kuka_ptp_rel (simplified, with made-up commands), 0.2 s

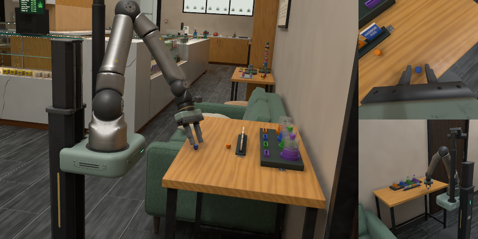R joints 80 -23 111 144 -22 17 -90, 364 112 37, 41 -29 -86, -57 -82 1, 35. Torso joints 439. Base. Camera 588 -1315 488, -20 95 -25, 97 22 6

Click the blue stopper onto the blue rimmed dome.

PTP_REL {A1 2.40, A2 -1.55, A3 2.46, A4 0.22, A5 0.83, A6 -1.85, A7 0.00}
